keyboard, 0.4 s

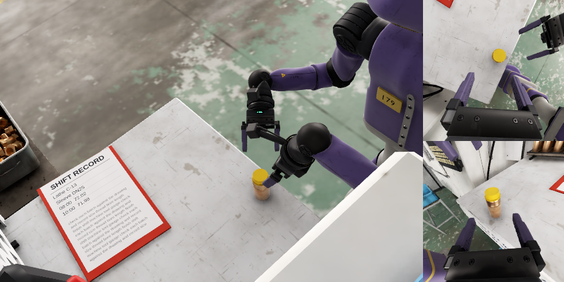R -6 1034 743, -6 26 -96, -100 1 7, 68. L 25 945 614, -39 89 24, 53 0 85, 68. Camera 2066, -10 80 59, 99 12 0

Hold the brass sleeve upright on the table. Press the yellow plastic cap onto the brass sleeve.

esc
